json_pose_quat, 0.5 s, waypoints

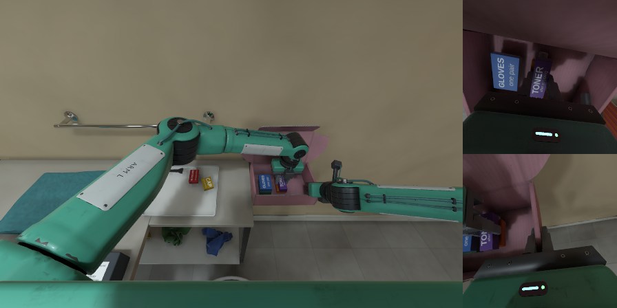R 516 -333 84, 66 0 -75, 0 -100 0, 9. L 543 -215 77, 0 -1 -100, 0 -100 1, 29. Base. Head 0 47. Camera 135 -4 685, 68 0 -73, 0 -100 0
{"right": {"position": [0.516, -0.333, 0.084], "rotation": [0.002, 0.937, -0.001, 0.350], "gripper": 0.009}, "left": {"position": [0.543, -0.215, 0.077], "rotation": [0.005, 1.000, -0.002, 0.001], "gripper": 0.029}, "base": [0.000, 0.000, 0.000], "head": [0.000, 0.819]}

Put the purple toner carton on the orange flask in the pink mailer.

{"right": {"position": [0.516, -0.332, 0.085], "rotation": [-0.005, 0.936, -0.003, 0.352], "gripper": 0.000}, "left": {"position": [0.543, -0.215, 0.076], "rotation": [0.005, 1.000, -0.001, 0.000], "gripper": 0.044}}
